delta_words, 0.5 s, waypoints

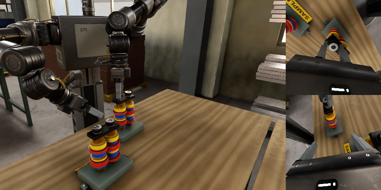R -193 332 663, 47 67 58, 78 0 -63, 110. L -92 315 787, 0 100 0, 6 0 100, 36. Base. Camera 518, 1 37 93, 100 -2 0

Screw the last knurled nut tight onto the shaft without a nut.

R right 0 L right 0 ccw 71 B500500500
